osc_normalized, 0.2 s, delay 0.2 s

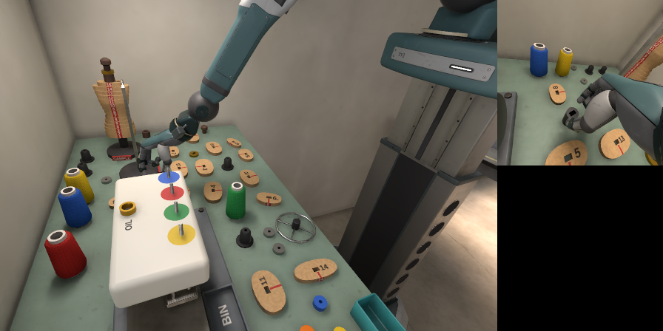R 714 -202 66, 23 24 -94, 72 -69 0, 24, tips 15 19 124, 16 74 125, 6 44 74. Base. Camera 721 400 478, -37 -76 -54, -92 39 7

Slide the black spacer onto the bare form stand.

[0.006, 0.003, -0.051, 0.000, 0.000, 0.000, 0.69, 0.001, 0.011, 0.000, 0.000, -0.016, 0.000, 0.000, 0.000, 0.000, 0.000, 0.000, 0.000]
